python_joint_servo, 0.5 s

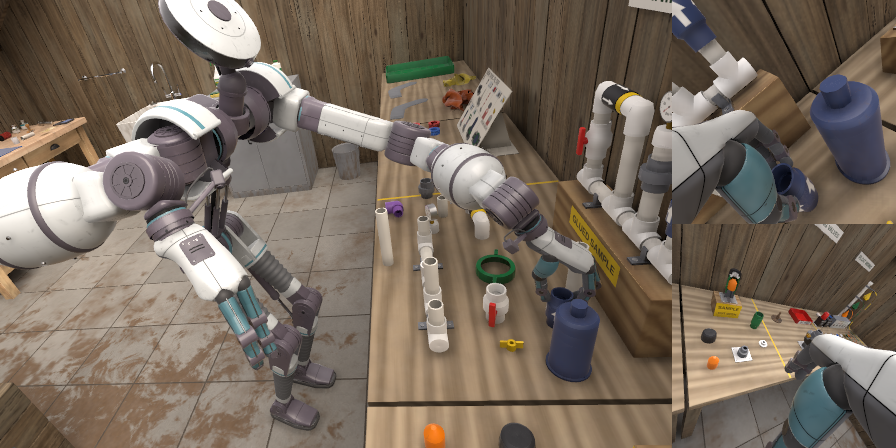R joints 109 113 -71 135 -109 76 -124, 439 -569 338, 1 1 -100, 85 -52 1, 119, tips 21 -14 152, 30 130 154, 6 130 155. L joints 95 4 -74 61 34 -73 61, 920 -143 82, -1 0 -100, -100 -4 1, 36, tips 21 -28 153, 34 -85 155, 9 -86 154. Torso joints 459. Base. Camera 802 -898 757, -39 76 -52, 92 35 -18
right.servo_j([1.908, 1.976, -1.236, 2.354, -1.899, 1.323, -2.160])
right.gripper.move(0.119)
right.move_thumb(0.021, -0.014, 0.152)
right.move_index(0.030, 0.130, 0.154)
right.move_middle(0.006, 0.130, 0.155)
left.servo_j([1.653, 0.069, -1.290, 1.070, 0.591, -1.271, 1.057])
left.gripper.move(0.036)
left.move_thumb(0.021, -0.028, 0.153)
left.move_index(0.034, -0.085, 0.155)
left.move_middle(0.009, -0.086, 0.154)
torso.move(0.459)
base.move(0.000, 0.000, 0.000)

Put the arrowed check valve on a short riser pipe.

right.servo_j([1.908, 1.976, -1.236, 2.355, -1.899, 1.323, -2.160])
left.servo_j([1.719, 0.118, -1.273, 1.169, 0.695, -1.284, 0.924])
left.gripper.move(0.022)
left.move_thumb(0.022, -0.041, 0.151)
left.move_index(0.033, -0.079, 0.154)
left.move_middle(0.009, -0.079, 0.152)
